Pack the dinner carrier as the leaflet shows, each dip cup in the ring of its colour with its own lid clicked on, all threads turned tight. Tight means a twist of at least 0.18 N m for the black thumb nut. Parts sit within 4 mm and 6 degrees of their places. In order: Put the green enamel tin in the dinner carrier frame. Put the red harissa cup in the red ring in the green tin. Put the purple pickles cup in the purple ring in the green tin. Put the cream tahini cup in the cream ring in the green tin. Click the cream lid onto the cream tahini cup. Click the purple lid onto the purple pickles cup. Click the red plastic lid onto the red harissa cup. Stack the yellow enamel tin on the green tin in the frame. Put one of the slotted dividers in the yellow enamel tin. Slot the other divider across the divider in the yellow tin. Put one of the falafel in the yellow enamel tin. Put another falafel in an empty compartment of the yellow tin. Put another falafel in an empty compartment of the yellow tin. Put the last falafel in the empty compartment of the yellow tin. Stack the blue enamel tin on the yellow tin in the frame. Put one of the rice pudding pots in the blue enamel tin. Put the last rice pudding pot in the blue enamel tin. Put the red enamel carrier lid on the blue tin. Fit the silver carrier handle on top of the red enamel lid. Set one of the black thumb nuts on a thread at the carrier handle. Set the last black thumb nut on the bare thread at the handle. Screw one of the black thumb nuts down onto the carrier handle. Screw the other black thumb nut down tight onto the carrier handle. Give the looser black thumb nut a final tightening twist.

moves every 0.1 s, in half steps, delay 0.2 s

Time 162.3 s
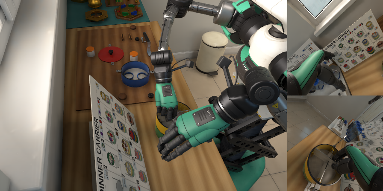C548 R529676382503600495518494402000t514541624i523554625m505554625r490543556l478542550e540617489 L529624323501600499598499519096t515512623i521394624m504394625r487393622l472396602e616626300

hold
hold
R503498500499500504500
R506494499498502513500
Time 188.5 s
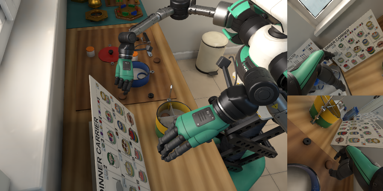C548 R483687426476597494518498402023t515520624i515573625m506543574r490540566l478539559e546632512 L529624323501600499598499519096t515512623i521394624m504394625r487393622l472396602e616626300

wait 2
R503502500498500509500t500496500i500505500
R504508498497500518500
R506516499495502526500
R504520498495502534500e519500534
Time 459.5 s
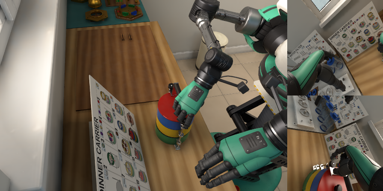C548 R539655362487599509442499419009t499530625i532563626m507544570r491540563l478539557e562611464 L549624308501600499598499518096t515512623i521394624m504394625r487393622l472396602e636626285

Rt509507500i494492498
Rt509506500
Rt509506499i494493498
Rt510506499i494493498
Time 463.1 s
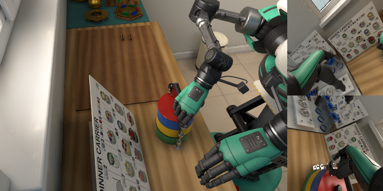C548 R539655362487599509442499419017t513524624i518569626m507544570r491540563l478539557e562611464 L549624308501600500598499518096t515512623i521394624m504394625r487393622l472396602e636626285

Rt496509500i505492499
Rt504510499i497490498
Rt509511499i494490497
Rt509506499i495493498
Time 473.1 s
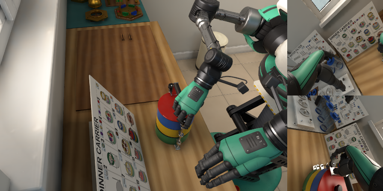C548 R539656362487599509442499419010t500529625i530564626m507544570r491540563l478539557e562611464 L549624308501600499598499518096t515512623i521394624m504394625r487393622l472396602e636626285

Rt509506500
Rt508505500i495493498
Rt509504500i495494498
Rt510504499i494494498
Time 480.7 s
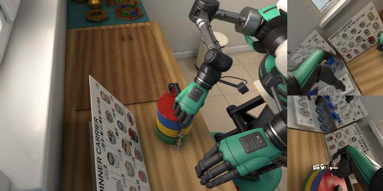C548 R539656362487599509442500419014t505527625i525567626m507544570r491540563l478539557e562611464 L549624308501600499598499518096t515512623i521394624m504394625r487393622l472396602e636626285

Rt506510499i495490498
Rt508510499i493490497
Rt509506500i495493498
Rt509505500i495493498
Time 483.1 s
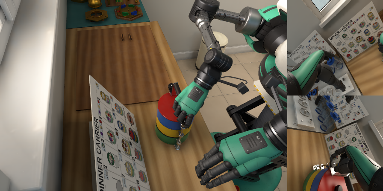C548 R539656362487599509442500419001t501535624i530559626m507544570r491540563l478539557e562611464 L549624308501600500598499518096t515512623i521394624m504394625r487393622l472396602e636626285

Ri495493497
Rt510506498i494493497
Rt510506498i493493497
Rt510507498i493492497
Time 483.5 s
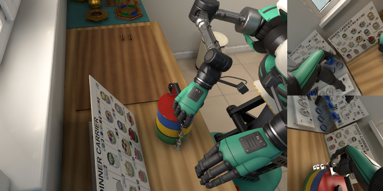C548 R539656362487599509442500419005t504533625i527561626m507544570r491540563l478539557e562611464 L549624308501600499598499518096t515512623i521394624m504394625r487393622l472396602e636626285

Rt509508498i494491497
Rt508509497i496491497
Rt503499500i498500500
Rt501496500i499503500
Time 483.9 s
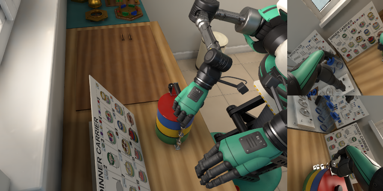C548 R539656362487599509442500419009t510530625i520564626m507544570r491540563l478539557e562611464 L549624308501600500598499518096t515512623i521394624m504394625r487393622l472396602e636626285

Rt500495500i500504500
Rt497497499i503502499
Rt492500500i509499500
Rt488505500i512495500
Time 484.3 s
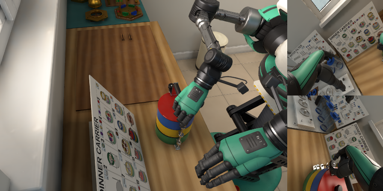C548 R539656362487599509442500419015t512526625i517568626m507544570r491540563l478539557e562611464 L549624308501600499598499518096t515512623i521394624m504394625r487393622l472396602e636626285

Rt488507500i511493500
Rt494508500i505493499
Rt502509500i499492499
Rt508510499i495490498
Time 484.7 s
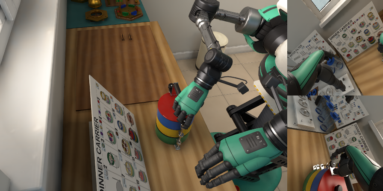C548 R539656362487599509442500419008t499530624i531563626m507544570r491540563l478539557e562611464 L549624308501600499598499518096t515512623i521394624m504394625r487393622l472396602e636626285

Rt508510499i494490498
Rt508505500i495493498
Rt508505500
hold
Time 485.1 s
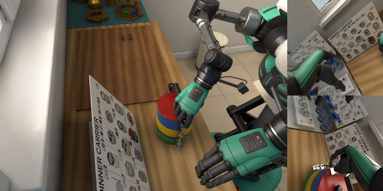C548 R539656362487599509442500419001t501536624i529559626m507544570r491540563l478539557e562611464 L549624308501600499598499518096t515512623i521394624m504394625r487393622l472396602e636626285

Rt508506499i497493497
Rt508506499i496493497
hold
hold
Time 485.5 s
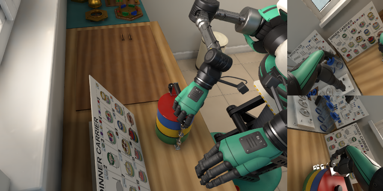C548 R539656362487599509442500419003t503534625i528560626m507544570r491540563l478539557e562611464 L549624308501600499598499518096t515512623i521394624m504394625r487393622l472396602e636626285

Rt507506499i496493498
hold
Rt503506499i498494498
Rt499500500i502499499
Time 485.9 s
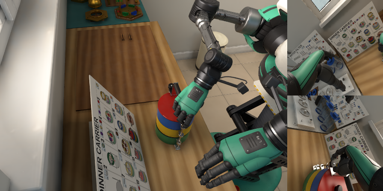C548 R539656362487599509442500419005t504533625i526561626m507544570r491540563l478539557e562611464 L549624308501600500598499518096t515512623i521394624m504394625r487393622l472396602e636626285

Rt496497500i504503500
Rt498496500i501504500
Rt503494500i496505500
Rt510494500i491505500
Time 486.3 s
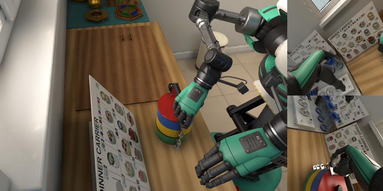C548 R539656362487599509442500419007t502532625i529563626m507544570r491540563l478539557e562611464 L549624308501600499598499518096t515512623i521394624m504394625r487393622l472396602e636626285

Rt512495500i489504500
Rt499501500i501500500
Rt501500500i497500500m500500502r500500501l500500501
Rt504499500i497501500m500499504r499500502l500500502
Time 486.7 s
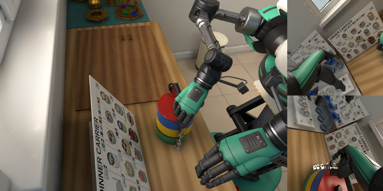C548 R539656362487599509442500419016t512525625i519569626m507544570r491540563l478539557e562611464 L549624308501600499598499518096t515512623i521394624m504394625r487393622l472396602e636626285

hold
Rt504495499i496503499r500500502l501500502
Ri498503499
Rt500497500r500500501
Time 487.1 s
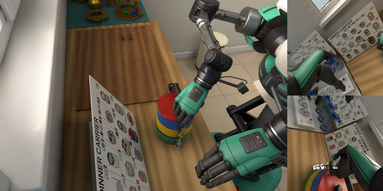C548 R539656362487599509442500419017t515525625i517570626m507543574r490540565l478539558e562611464 L549624308501600499598499518096t515512623i521394624m504394625r487393622l472396602e636626285

hold
Ri500501500
hold
R500496500500498500500
R502488501502492501500
R503476500502482504500
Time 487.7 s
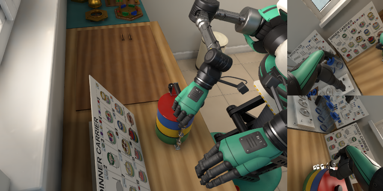C548 R539656362487599509442500419022t515521625i515573625m507543574r490540566l479539559e562611464 L549624308501600499598499518096t515512623i521394624m504394625r487393622l472396602e636626285

R504464501502476507500
R504460501504472508500
R506462502504470508500
R504480501502474507500e502490507
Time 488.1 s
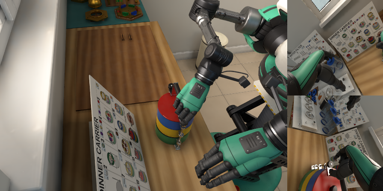C548 R540651362483598508452499412022t515521625i515573625m507543574r490540566l479539559e562610465 L549624308501600500598499518096t515512623i521394624m504394625r487393622l472396602e636626285

R503508500502486504500e500502507
R502524501502494501500e498510503
Re498510503
R500504500
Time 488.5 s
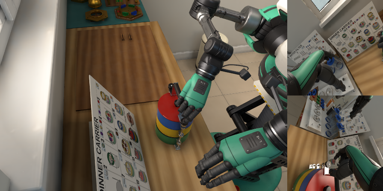C548 R540648362478597508465499406022t515521625i515573625m507543574r490540566l479539559e562609466 L549624308501600499598499518096t515512623i521394624m504394625r487393622l472396602e636626285

hold
hold
hold
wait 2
Rt500499500i500502501m500500501
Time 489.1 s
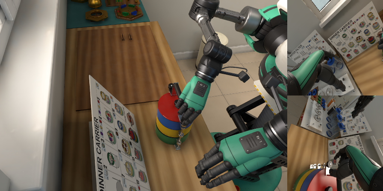C548 R540650362478597507466500406022t515521625i515573625m507543574r490540566l479539559e562610467 L549624308501600499598499518096t515512623i521394624m504394625r487393622l472396602e636625285

Rt500492501i501509502m499501509
Rt500480501i501520501m498514534
Rt501474500i506526499m498543548
Rt501475498i504521498m499554540
Rt500484497i506512498m501545517
Ri504506499m502527502
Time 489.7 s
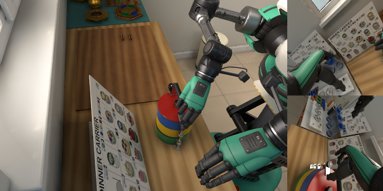C548 R540650362478597507466500406055t515503626i517592627m505555608r490540566l479539559e562610467 L549624308501600499598499518096t515512623i521394624m504394625r487393622l472396602e636625285

Rm502513499
hold
Rt500505501i501494501m500491500
R500502500t500511501i500488501m500488500
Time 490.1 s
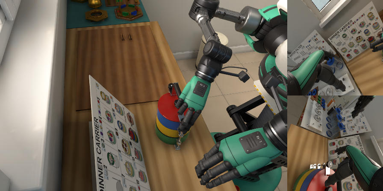C548 R540650362478597507466500406096t515488623i523605625m506604625r490540566l479539559e562610467 L549624308501600499598499518096t515512623i521394624m504394625r487393622l472396602e636625285

R500504500t500513501i500486501m500488500
R500504500t500513500i500489500m500489500
R500504500t500512500i500489500m500488500
R500504500t500513500i500489500m500488500
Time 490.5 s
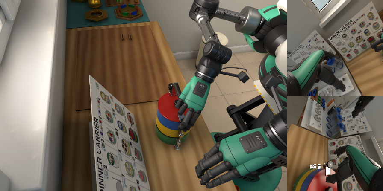C548 R540650362478597507466500406081t515498624i524594626m506594625r490540566l479539559e562610467 L549624308501600499598499518096t515512623i521394624m504394625r487393622l472396602e636625285

R500504500t500513500i500489500m500488500
R502504501t500512500i500489500m500489500
R502504501t500504500i500495500m500495500
R500504500t500502500i500496500m500497500
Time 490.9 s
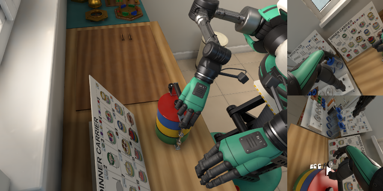C548 R540651362478597507466499406049t515515624i524579626m506578625r490540566l479539559e562611467 L549624308501600499598499518096t515512623i521394624m504394625r487393622l472396602e636625285

R500504500t500498500
R500504500t500504499i500496499m500497499r500500499l500500499
R500504500t500501500i500499500m500499500r500500501l500500501
R500504500t500503500i500499500m500498500r500500499l500500501
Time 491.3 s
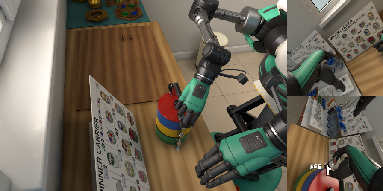C548 R540652362478597507466500406041t515518624i524573626m506574625r490540566l479539559e562611467 L549624308501600499598499518096t515512623i521394624m504394625r487393622l472396602e636625285

R500504500t500507499i500497499m500497499r500500498l500500499
R500504500t500501500i500501500m500501500r500500499l500500499
R500504500r500500501
R500504500m500502501l500500501
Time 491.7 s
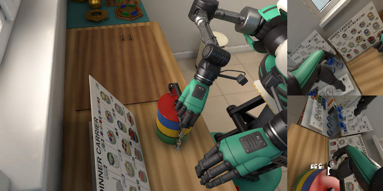C548 R540653362478597508466500406032t515523624i524570625m506571625r490540565l479539559e561612467 L549624308501600499598499518096t515512623i521394624m504394625r487393622l472396602e636625285

hold
R500502500
R502502501
R502502501
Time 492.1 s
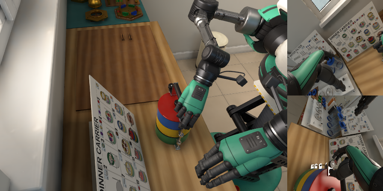C548 R540654362478597508466500406037t515521624i524573625m506573625r490540566l478539560e561612467 L549624308501600499598499518096t515512623i521394624m504394625r487393622l472396602e636625285

R500502500
R500502500
R500502500
hold
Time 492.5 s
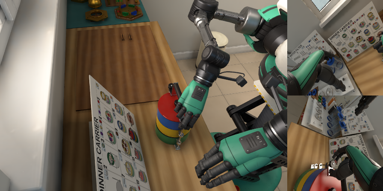C548 R540655362478597508466500406037t515521624i524573625m506573625r490540566l478539560e561612467 L549624308501600499598499518096t515512623i521394624m504394625r487393622l472396602e636625285

R500502500
hold
R502502501
R502502501
hold
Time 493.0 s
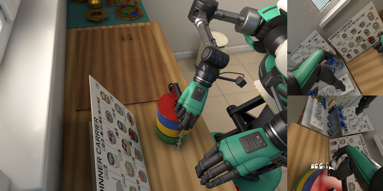C548 R540655362478597508466500406037t515521624i524573625m506573625r490540566l478539560e561613467 L549624308501600499598499518096t515512623i521394624m504394625r487393622l472396602e636625285

R500502500
R500502500
R500504500
hold
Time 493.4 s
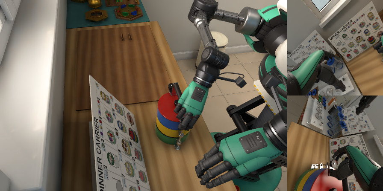C548 R540656362478597507466499406037t515521624i524573625m506573625r490540566l478539560e561613467 L549624308501600499598499518096t515512623i521394624m504394625r487393622l472396602e636625285

hold
hold
Rt500505500i500495500m500495500
hold
Ri500495500m500494500
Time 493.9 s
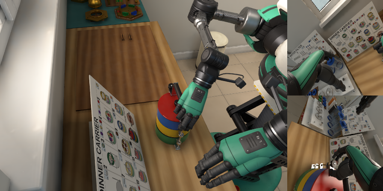C548 R540656362478597507466500406037t515521624i524573625m506573625r490540566l478539560e561613467 L549624308501600499598499518096t515512623i521394624m504394625r487393622l472396602e636625285

Rt500504500i500495500m500494500
Ri500495500m500494500
Rt500503500i500495500m500494500
Rt500504500i500495500m500500499
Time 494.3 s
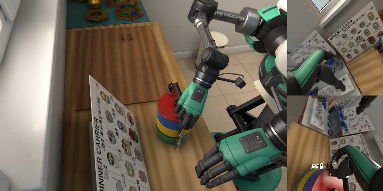C548 R540656362478597507466500406026t515526624i524567625m506566626r490540566l478539560e561613467 L549624308501600499598499518096t515512623i521394624m504394625r487393622l472396602e636625285

Rt500501500i500499500m500498499
Rt501512497i499494498m500492497r500500498l501500499
Rt502524492i498489496m499486495r500500497l501500497
Rt502523492i498488496
Rt502523492i498488496m499486494r500500497l501500497
R500498500500510500500r500500497l501500497
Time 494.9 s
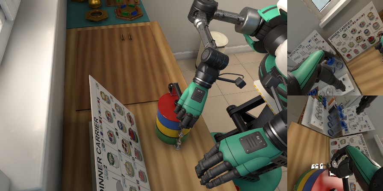C548 R540656362478597507466500406019t516529624i524562625m506563626r490540565l479539559e561613467 L549624308501600500598499518096t515512623i521394624m504394625r487393622l472396602e636625285

R500498500500524500500
R500498500500534500500r500500497l500500498e505478476
R500498500500540500500l500500498
R500498500502540501500r500501497l500500498
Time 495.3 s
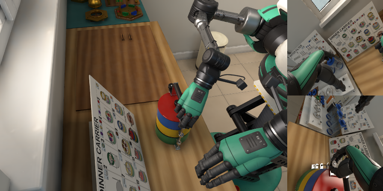C548 R540656362479597509460500409018t515530624i524562625m506563626r490540561l479539555e561613466 L549624308501600499598499518096t515512623i521394624m504394625r487393622l472396602e636625285

R500498500502540501500l500501498
R500498500500540500500t502524491i498488496m500486494r500501498
R500498500500540500500
R500498500501540498500t502527489i498486495m499484493r499501499l500501499
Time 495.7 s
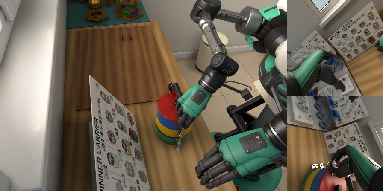C548 R540656362482597515437500423018t515530624i524562625m506563626r490541558l479540553e562609460 L549624308501600500598499518096t515512623i521394624m504394625r487393622l472396602e636625285

R500498500503540500500t502524492i498488496m499485494e511482461
R500498500503540500500t502522492i498489496m499486494l500501499
R499496502502538501500t502525490i498487495m500484493r500501499
R499496502500538500500t503529488i498485494m500483492
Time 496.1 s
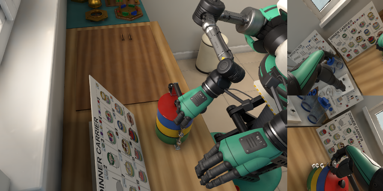C548 R540657361488597520418501443017t515530624i524562625m506563626r490541557l478541551e564607453 L549624308501600499598499518096t515512623i521394624m504394625r487393622l472396602e636625285

R499498502500540500500t503532486i497484494m499481491r500502499
R502498501500532500500
Rt503529488i497487495m498483492
R500496503501504498500t504530488i497485495m500482492
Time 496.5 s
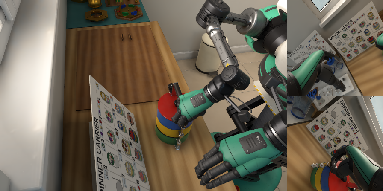C548 R540657361493597523406501467017t515530624i525561625m507563626r490542556l478541551e566606446 L549624308501600500598499518096t515512623i521394624m504394625r487393622l472396602e636626285

Rt504531487i497484494m500481491
R500496503500500500500
hold
hold
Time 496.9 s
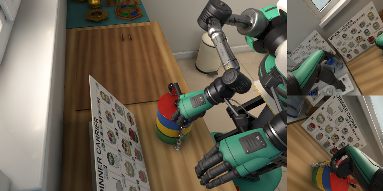C548 R540657361496597524403502474017t515530624i524561625m506563626r490543556l478541551e567606443 L549624308501600500598499518096t515512623i521394624m504394625r487393622l472396602e636626285

Rt503524491i498488496m500486494
R500498503500500500500t501509498i499496499m500495498
Rt500499500i500501500m500501500
Rt500499500i500501500m500501500
Rt500499500i500502500m500502500
R500498503500496500500t500498500i500502500m500502500
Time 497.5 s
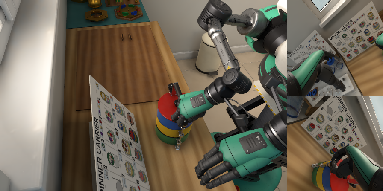C548 R540656361495597523403501475020t515529624i523562626m506564626r490543556l478541551e567606443 L549624308501600500598499518096t515512623i521394624m504394625r487393622l472396602e636626285

R502498501500486500500t500495500i500505500m500505500r500499501l500499501
R502498501500474500500i500506500r500499502
R502500501500466500500t500498500i500504500m500503499r500498506l501498505
R503500502500462500500i500501500r500499504l501499504
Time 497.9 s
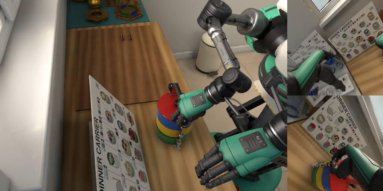C548 R540656362494597523404501471026t515526624i524566626m506567626r490543556l478541551e566606444 L549624308501600500598499518096t515512623i521394624m504394625r487393622l472396602e636626285

R503500502500452500500r500498506e490500547
R503500502497440500500m501500500r500499505l500501503
R503500502497432500500l500500503
R502502504498432499500
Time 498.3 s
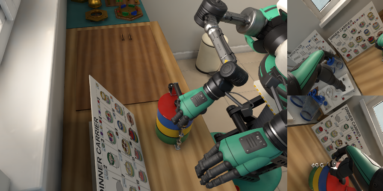C548 R540656362488597521415501447031t515524624i524569626m506570625r490541561l479540555e564606451 L549624308501600500598499518096t515512623i521394624m504394625r487393622l472396602e636626285

R500500503500432500500r500500501
R500500503499436502500l500500501e493524547
R502498501497456500500
hold
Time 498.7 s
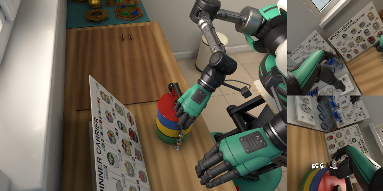C548 R540656362480597513448501414031t515524624i524569626m507570625r490540566l478540558e562611463 L549624308501600499598499518096t515512623i521394624m504394625r487393622l472396602e636625285

hold
hold
hold
hold
hold
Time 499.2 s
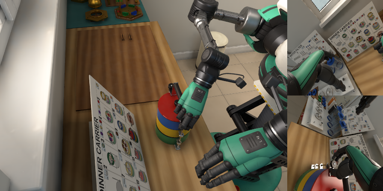C548 R540656362478597507466499406031t515524624i524569626m507570625r490540566l478540559e561613467 L549624308501600499598499518096t515512623i521394624m504394625r487393622l472396602e636625285

R499500502t500505500i500494500m500495500l501499501
hold
Rt500505500i500494500m500495500
R502500501500502500500t500499500i500494500m500495500
R500500500502514501500t500499500i500499500m500495500
R500500500502530501500t500502499i500497499m500499499
